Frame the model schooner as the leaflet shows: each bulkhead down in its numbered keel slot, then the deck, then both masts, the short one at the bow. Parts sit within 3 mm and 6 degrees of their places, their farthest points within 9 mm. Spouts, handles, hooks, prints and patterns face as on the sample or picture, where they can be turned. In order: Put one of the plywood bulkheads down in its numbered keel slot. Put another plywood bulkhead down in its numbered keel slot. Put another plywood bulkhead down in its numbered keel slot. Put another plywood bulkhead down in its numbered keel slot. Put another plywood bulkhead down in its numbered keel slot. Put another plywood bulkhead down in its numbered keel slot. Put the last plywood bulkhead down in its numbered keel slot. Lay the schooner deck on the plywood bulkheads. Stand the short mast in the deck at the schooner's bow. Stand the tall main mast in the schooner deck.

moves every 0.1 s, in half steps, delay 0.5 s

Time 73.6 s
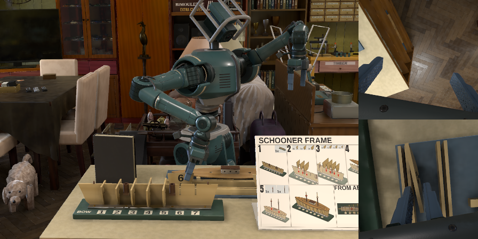C515 R505656627467594498493500600009e463579667 L629592736500600500564500577110e646535809

hold
R500480500
R500456500
R500430500
R500412500
R500414500502498500500
R499428498502494500500
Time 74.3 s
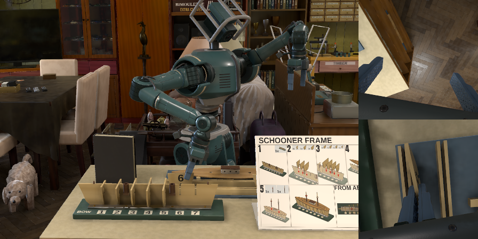C515 R504655627466594498493500600004e462579667 L629592736500600500564500577110e646535809

R497450489500486500500
R496472483500480502500
R496488476500474502500
R497494472500466500500
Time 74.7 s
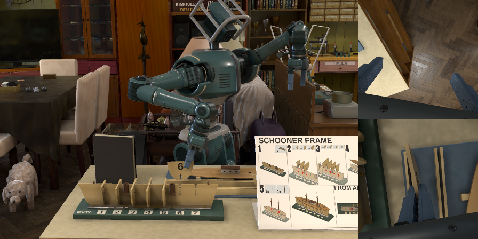C515 R505639627467594497493501600004e460579669 L629592736500600500564500577110e646535809

R495496470500464500500
R493496469500464500500
R494494467500462500500
R496494468498462500500
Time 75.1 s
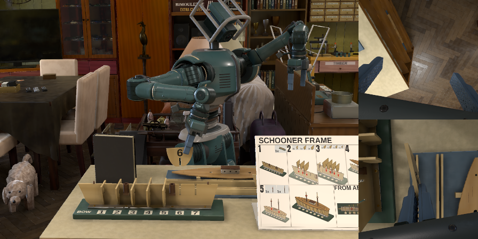C515 R504630624467594494482500598004e459579669 L629592736500600500564500577110e646535809

R495496470498462500500
R495496470500462500500
R495496470500464500500
R497494470500462500500e497508505
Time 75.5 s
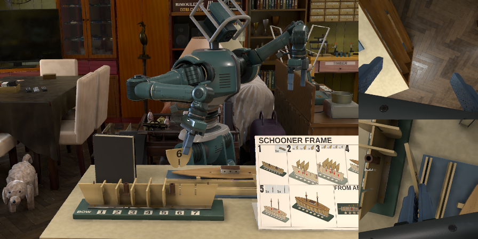C515 R503629618469594486456499590004e458579670 L629592736500600500564500577110e646535809

R497494470498462500500e494508507
R498494468498462500500e497508505
R497496470500464500500
R495496470500464500500
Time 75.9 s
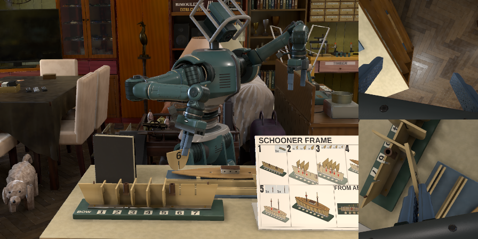C515 R502628611474594478433499574004e457580671 L629592736500600500564500577110e646535809

R497494470498462500500
R497494470498462500500
R497496472500462500500
R497498472500464500500
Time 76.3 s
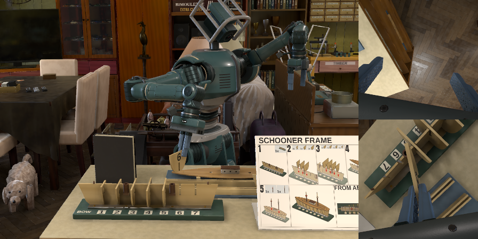C515 R501627604481594471415499552004e456581672 L629592736500600499564500577110e646535809

R498504475498468500500
R499512481498476500500
R499522489500484500500
R500524494500492500500
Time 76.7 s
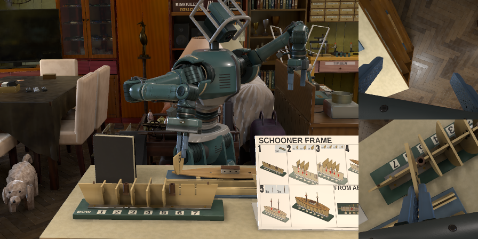C515 R500625598490594467404499527004e456581672 L629592736500600499564500577110e646535809

R500516498
hold
hold
R500500500
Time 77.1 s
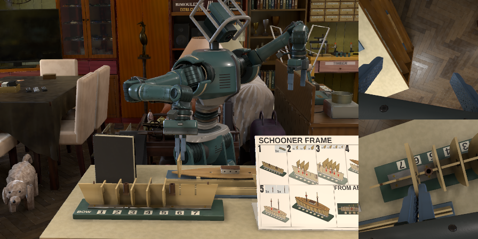C515 R500627593497594465400499506004e456581672 L629592736500600500564500577110e646535809

R500502500
R500510498
R499516498
R499518498
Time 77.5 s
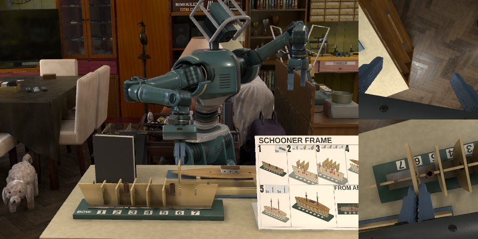C515 R500630593498594465400499504004e456581672 L629592736500600500564500577110e646535809

R498520500
R500522500
R498528500
R498530500
R498528500
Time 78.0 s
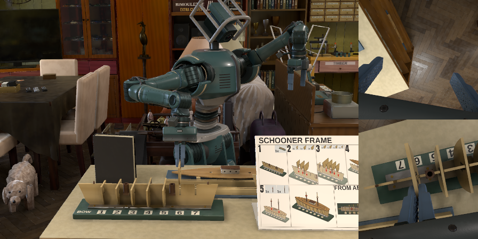C515 R499632593498594466400499504004e456581672 L629592736500600500564500577110e646535809

hold
R498510501
hold
hold
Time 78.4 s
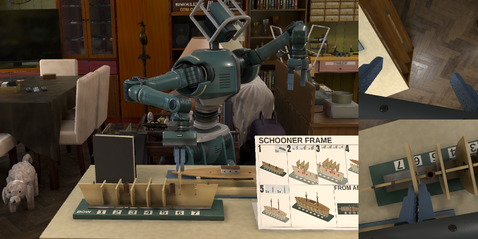C515 R499637592498594465400499504004e456581672 L629592736500600499564500577110e646535809

R500512502504500501500
R499522504
R498530501
R498534501
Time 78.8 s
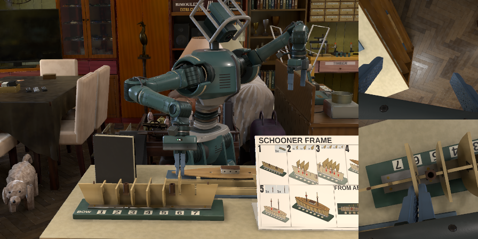C515 R499639592498594465400500504004e456581672 L629592736500600499564500577110e646535809

R498536501
R498538500
R498534500
R498530500
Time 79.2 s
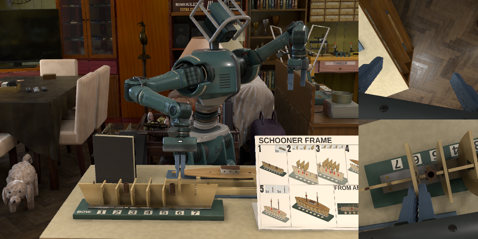C515 R500642593498594466400499504004e456581672 L629592736500600499564500577110e646535809

R498520500
hold
hold
R500506500
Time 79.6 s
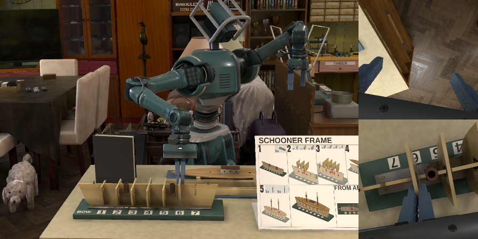C515 R500648593498594466400499504004e457580671 L629592736500600499564500577110e646535809

R500502500500500500500
hold
R500502500500500500511
hold
hold
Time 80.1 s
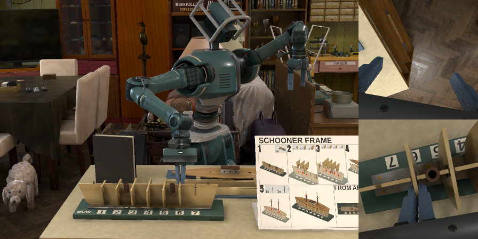C515 R500650593498594466400499504004e457580671 L629592736500600499564500577110e646535809

hold
hold
hold
R500480500
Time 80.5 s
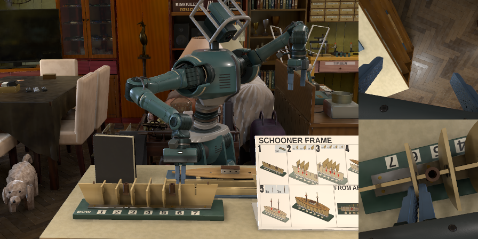C515 R500650593498594466400499504014e457580671 L629592736500600500564500577110e646535809

R500460500
R502442500500498500500
R507438504500496500503
R517452506500490500500
R525476508502484500500
R540492514500474500500
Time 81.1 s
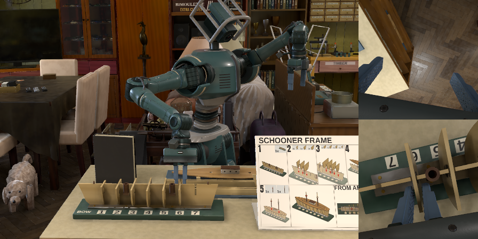C515 R500648593498594466400499504015e457580672 L629592735500600500564500577110e646535809

R551500519500468500500
R557504521500464498500
R557504521500464498500
R558504523500464500500
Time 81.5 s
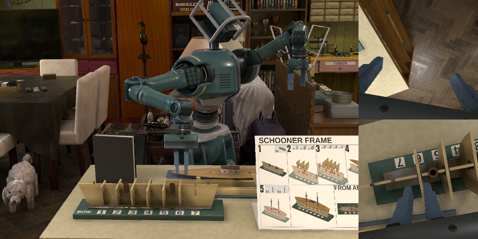C515 R502637594500594466400499499018e456580672 L629592736500600500564500577110e646535809

R558502523500464500500
R558502523500464500500
R558504523500462500500
R556504523500462498500
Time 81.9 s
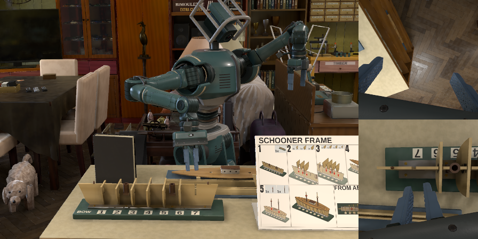C515 R513637598508594467403500475018e457580671 L629592736500600500564500577110e646535809

R558504523500464498500
R558502523500464500500
R558502523500464500500
R556504523500464498500e525488484
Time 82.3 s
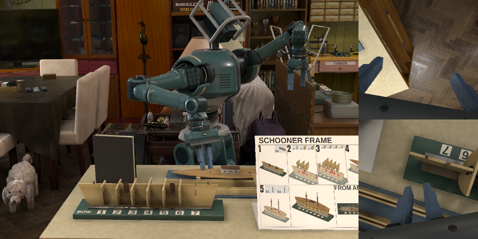C515 R525637602516594470413499450018e460579668 L629592736500600500564500577110e646535809

R554504524500464498500e527486484 Le500494500
R556504525498464500500e529488485
R556502523498464500500e535492484
R556502525500462500500e536490482
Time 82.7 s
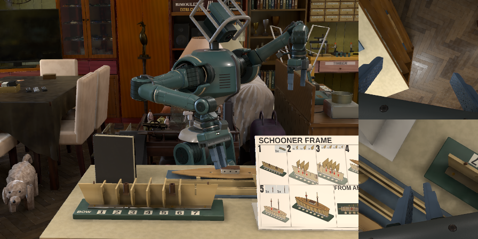C515 R538638607524594476431500428018e465578665 L629592736500600500564500577110e646535809

R556502525500464500500e537490483
R556504525500464498500e542492482
R554504524500464498500e541492484
R548508521500468500500
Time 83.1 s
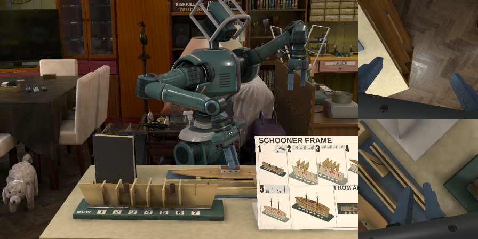C515 R550639612530594483453499412018e472575661 L629592736500600500564500577110e646535809

R539514516500474500500
R526520511500482500500
R513524507500490500500
R505516503
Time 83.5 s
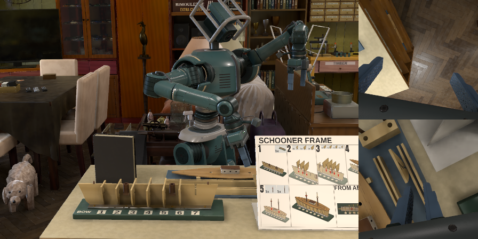C515 R562640618534594492478500402018e480573657 L629592736500600500564500577110e646535809

hold
hold
hold
R498514500
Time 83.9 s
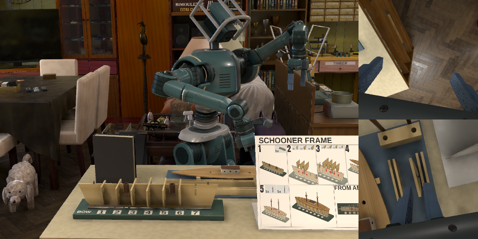C515 R570643621534594498496500400018e486573655 L629592736500600500564500577110e646535809

R500530502
R500540502500498500500
R500542500
R500536500
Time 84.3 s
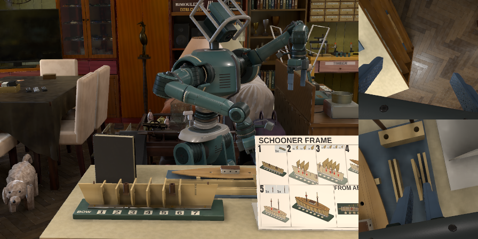C515 R570645621534594499496500400018e486573655 L629592736500600500564500577110e646535809

R500528500
R500514500
R500504500
hold
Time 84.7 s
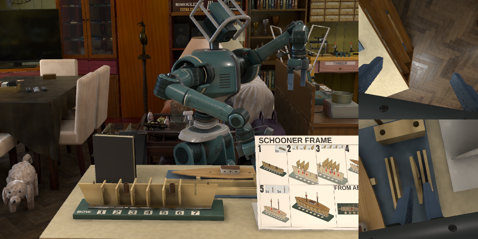C515 R570652621534594499497500400018e488576655 L629592736500600500564500577110e646535809

R500500500500500500482
hold
hold
hold
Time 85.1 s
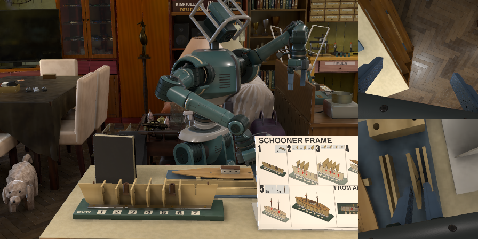C515 R570656621534594499497500400018e489577654 L629592736500600500564500577110e646535809

hold
hold
hold
hold
R500482500
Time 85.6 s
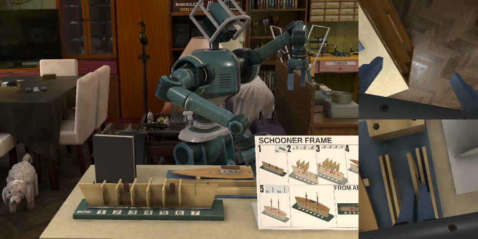C515 R570656621534594499497500400004e489577654 L629592736500600500564500577110e646535809

R500458502
R500430502
R498412500
R496412499500502500500e482474508
R495424497500506500500
R485448492500512500500
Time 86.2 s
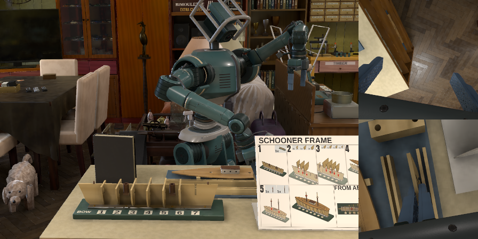C515 R570652621534594499497500400004e487576655 L629592735500600500564500577110e646535809

R477472486500518500500
R468488481500526500500
R460494477500534500500
R457496475500536500500
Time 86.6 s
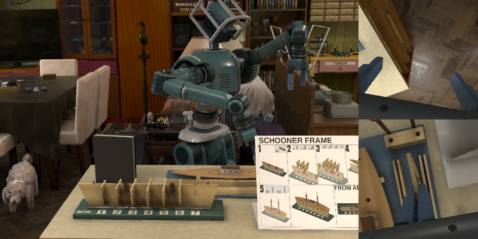C515 R569634621534594498495499400004e484571656 L629592736500600500564500577110e646535809

R455496474500536500500
R455496474500536500500
R455496474500538500500
R455496474501538502500
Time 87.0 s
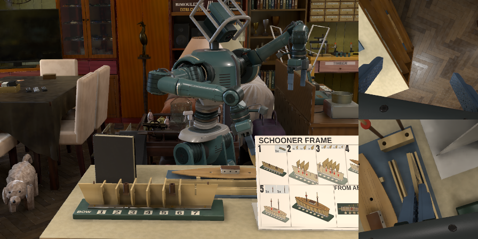C515 R562630617533594491476499403004e478572658 L629592735500600500564500577110e646535809

R453496474501536502500
R453496474500536500500
R455496476500536500500
R453496475500536500500
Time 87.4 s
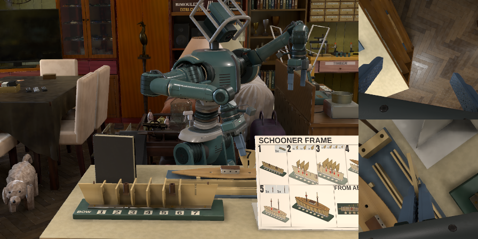C515 R553629612530594482451499413004e472574661 L629592736500600500564500577110e646535809

R455494476500536500500
R453496475500538500500
R455496476500536502500
R453496475500536502500
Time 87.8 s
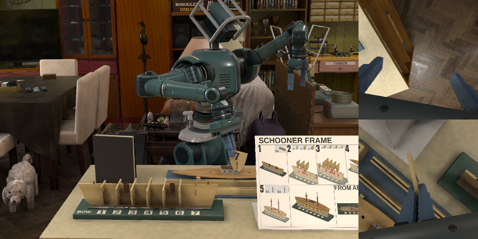C515 R543628606524594476429500429004e468575663 L629592736500600500564500577110e646535809

R453496475500538500500
R455496476500538500500
R455496476500536502500
R452496477500536502500
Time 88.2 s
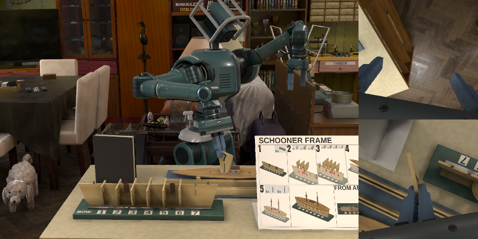C515 R533627601516594470413500451004e465576665 L629592736500600500564500577110e646535809

R454498478500534500500
R459506481500530500500
R469514484500524502500
R482522491500516502500
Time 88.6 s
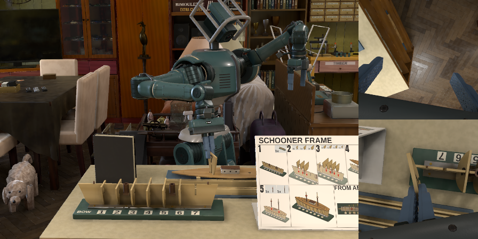C515 R523626596507594466403499477004e463577666 L629592736500600500564500577110e646535809

R491524496500508500500
R497516497
hold
R502500500
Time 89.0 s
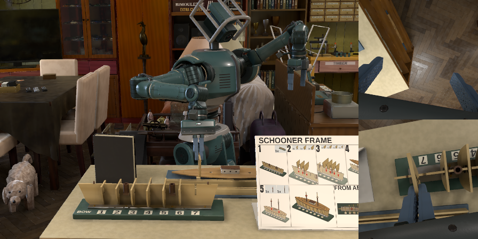C515 R514627592499594465400499500004e463577666 L629592736500600500564500577110e646535809

hold
R500502500
R498508500500502500500
R497516497
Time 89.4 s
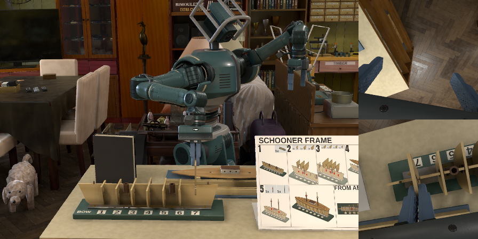C515 R513630591498594465400499503004e463578666 L629592736500600500564500577110e646535809

R499520498
R500520500
R500524500
R498532500500500500500
R498534500
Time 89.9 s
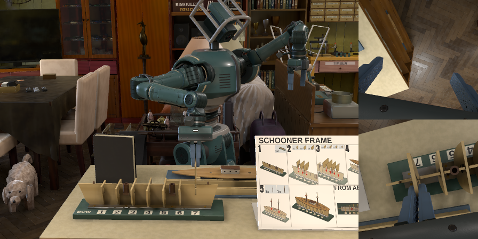C515 R512632591498594465400499504004e463578666 L629592736500600500564500577110e646535809

R500528498
R500520500
hold
hold
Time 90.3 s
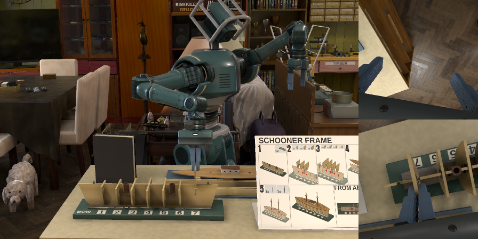C515 R512636591498593465400499504004e463578666 L629592736500600499564500577110e646535809

hold
R498516501504500499500
R498526501
R498534501
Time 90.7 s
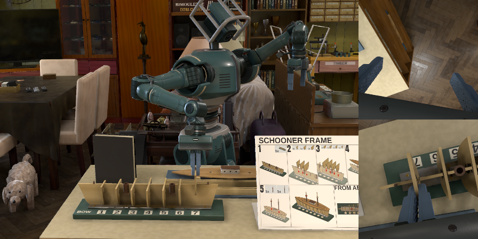C515 R512639591498593464400499504004e463578666 L629592736500600499564500577110e646535809

R500538500
R500540500
R498540500
R498538500
R498534500
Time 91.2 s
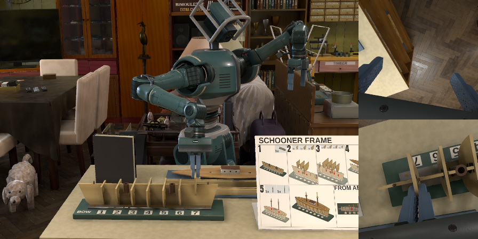C515 R512642591498594465400500504004e464578666 L629592736500600499564500577110e646535809

R498524500
R498514500
hold
hold
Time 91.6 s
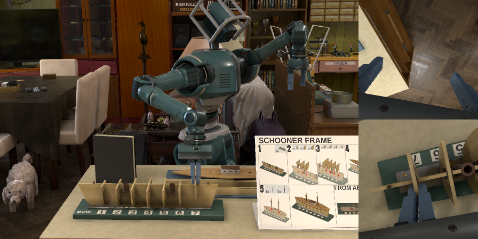C515 R512648591498594465400500504004e465578665 L629592736500600499564500577110e646535809

R500506500
R502502500500500500500
hold
R502502500500500498511
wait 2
